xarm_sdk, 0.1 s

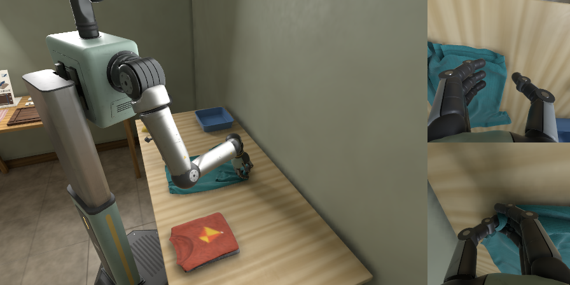R 510 -364 36, 30 -17 -94, -82 45 -34, 0, tips 0 -5 143, 23 1 144, 0 12 148, -23 3 144. L 308 20 88, 4 -2 -100, 48 88 0, 47, tips 0 33 145, 23 -32 147, 0 -31 147, -23 -31 147. Base. Camera -323 -871 897, 62 54 -57, 66 -75 0
right.set_servo_cartesian([510.2, -363.7, 36.2, -159.9, -0.3, -118.7])
right.set_gripper_position(0)
right.move_thumb(0.0, -5.2, 142.6)
right.move_index(23.0, 1.4, 144.2)
right.move_middle(0.0, 12.3, 148.3)
right.move_ring(-23.0, 2.8, 144.0)
left.set_servo_cartesian([308.1, 20.2, 88.4, -180.0, 2.3, 151.6])
left.set_gripper_position(318)
left.move_thumb(0.0, 33.5, 145.2)
left.move_index(23.0, -31.6, 146.8)
left.move_middle(0.0, -31.4, 146.7)
left.move_ring(-23.0, -31.4, 146.7)
base.move(0.0, 0.0, 0.0)

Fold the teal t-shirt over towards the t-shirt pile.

right.set_servo_cartesian([503.2, -365.8, 36.7, -160.0, -0.3, -118.3])
right.move_thumb(0.0, 1.5, 139.6)
right.move_index(23.0, 1.3, 144.2)
right.move_middle(0.0, 1.0, 143.6)
right.move_ring(-23.0, 1.8, 143.6)
left.set_servo_cartesian([298.5, 17.6, 88.0, -180.0, 2.2, 151.5])
left.set_gripper_position(317)
left.move_thumb(0.0, 33.6, 145.3)
left.move_index(23.0, -32.1, 146.8)
left.move_middle(0.0, -31.7, 146.8)
left.move_ring(-23.0, -31.8, 146.8)
base.move(8.3, 2.6, -0.1)
